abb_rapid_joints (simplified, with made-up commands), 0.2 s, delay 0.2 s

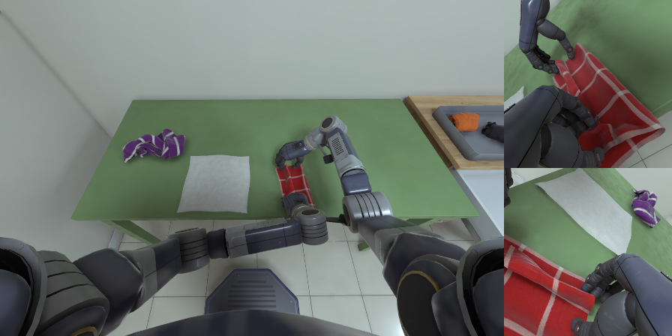R joints 16 46 -25 39 57 -87 -96, 557 -152 822, 0 4 -100, -4 100 4, 35, tips 15 22 124, 21 72 126, 4 72 125, -13 72 122, -28 74 109. L joints -32 29 -50 75 -14 -87 80, 360 -159 822, 0 0 -100, -100 0 0, 27, tips 15 -26 124, 21 -68 126, 4 -68 126, -12 -68 121, -28 -70 109. Torso joints 642. Base. Head 0 56. Camera 105 -1 1491, 56 0 -83, 0 -100 0
T_ROB_R: MoveAbsJ [16.1,46.4,-24.7,39.4,56.9,-86.6,-96.3], v10, fine, tool0;
T_ROB_R: g_MoveTo 34.5;
T_ROB_R: Set_thumb [15.2,22.2,124.4];
T_ROB_R: Set_index [21.0,71.9,125.8];
T_ROB_R: Set_middle [4.1,71.7,125.2];
T_ROB_R: Set_ring [-12.8,72.0,121.8];
T_ROB_R: Set_little [-27.7,73.9,108.9];
T_ROB_L: MoveAbsJ [-32.2,28.9,-50.4,74.5,-14.4,-87.0,79.9], v10, fine, tool0;
T_ROB_L: g_MoveTo 27.1;
T_ROB_L: Set_thumb [15.4,-25.7,124.5];
T_ROB_L: Set_index [21.1,-67.8,125.5];
T_ROB_L: Set_middle [4.1,-67.8,125.5];
T_ROB_L: Set_ring [-12.3,-68.3,121.3];
T_ROB_L: Set_little [-27.8,-70.1,109.0];
Set_torso [641.6];
Set_base [0.0,0.0,0.0];
Set_head [-0.1,56.0];

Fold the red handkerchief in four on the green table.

T_ROB_R: MoveAbsJ [17.6,45.9,-23.7,47.1,57.2,-91.1,-90.9], v200, fine, tool0;
T_ROB_R: Set_thumb [15.1,22.4,124.4];
T_ROB_R: Set_index [20.9,71.2,125.8];
T_ROB_R: Set_middle [4.1,71.8,125.2];
T_ROB_R: Set_ring [-12.9,71.9,121.9];
T_ROB_R: Set_little [-27.9,73.2,109.1];
T_ROB_L: MoveAbsJ [-30.1,28.4,-49.2,82.5,-14.1,-90.4,77.4], v200, fine, tool0;
T_ROB_L: g_MoveTo 27.0;
T_ROB_L: Set_thumb [15.2,-25.0,124.5];
T_ROB_L: Set_index [21.1,-67.8,125.7];
T_ROB_L: Set_middle [4.1,-67.7,125.5];
T_ROB_L: Set_ring [-12.3,-68.4,121.3];
T_ROB_L: Set_little [-27.8,-70.2,109.0];
